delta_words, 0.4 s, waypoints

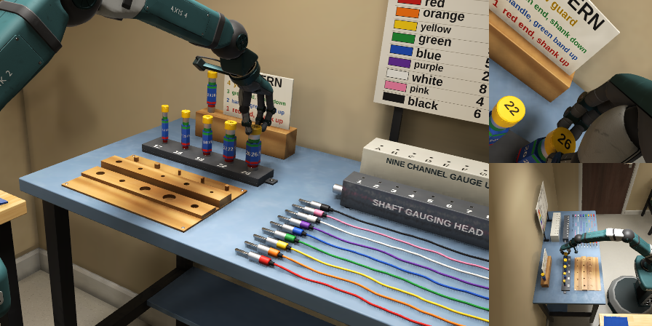R 44 386 1158, 2 100 0, 64 -1 77, 25, tips 15 27 124, 24 67 125, 6 66 125. Base. Camera 505, 2 38 92, 100 -5 0

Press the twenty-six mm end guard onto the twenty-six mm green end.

R left 1 down 2 near 1 tipaway 0 close 16t500505499i500497499m500498499 B500500500
